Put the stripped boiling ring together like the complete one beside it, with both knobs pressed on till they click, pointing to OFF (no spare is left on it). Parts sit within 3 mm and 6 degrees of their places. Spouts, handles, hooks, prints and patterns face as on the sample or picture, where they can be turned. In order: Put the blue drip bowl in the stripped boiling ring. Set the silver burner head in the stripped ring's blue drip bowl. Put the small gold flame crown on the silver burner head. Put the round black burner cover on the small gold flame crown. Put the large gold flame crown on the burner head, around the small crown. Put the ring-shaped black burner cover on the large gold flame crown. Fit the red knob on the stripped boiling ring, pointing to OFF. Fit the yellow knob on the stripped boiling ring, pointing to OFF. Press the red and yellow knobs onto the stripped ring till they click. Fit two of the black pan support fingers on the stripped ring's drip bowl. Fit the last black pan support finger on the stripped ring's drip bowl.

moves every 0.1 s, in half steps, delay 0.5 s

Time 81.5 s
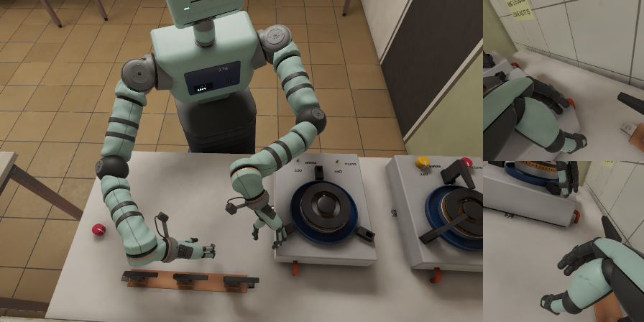C559 R463709305519588543592499460041t513512605i518566605m503566605e395679356 L510692303481588457408500540043t513488605i518433606m503433605e546664386

R503496502
hold
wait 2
B498496498
B494486494
B488474490
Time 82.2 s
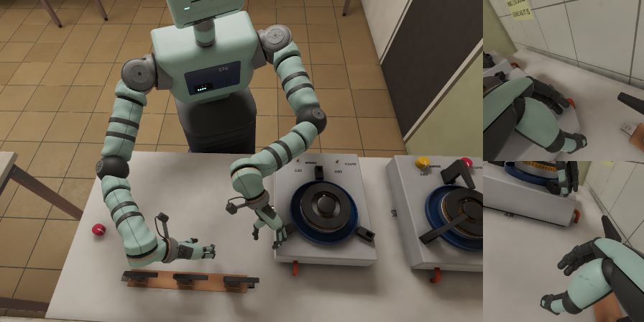C559 R464709305519588543592500460041t513512605i518566605m503566605e395678356 L510692303481588457408500540043t513488605i518433606m503433605e547664386

B483464486
L486492505 B479456483
B476449480
B474445478
B473444477
B474446478
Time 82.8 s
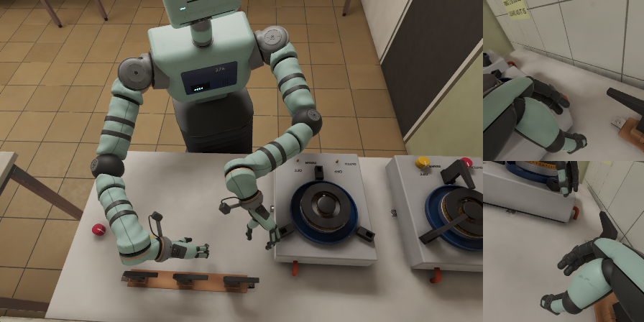C559 R456709306519589542591501459041t513512605i518566605m503566605e387678358 L502692303480588458409499541043t513488605i518433606m503433605e539664386

B475449479
B478455481
B482463485
B487472489
B493484493
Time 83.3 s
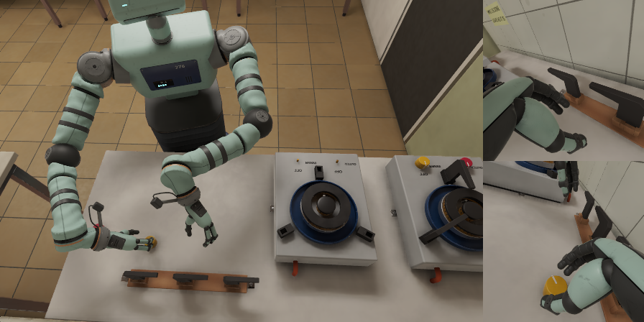C559 R416709311522588541588500453041t513512605i518566605m503566605e348678369 L462692305478588459412500548043t513488605i518433606m503433605e502664385

B498494498
hold
hold
hold
hold
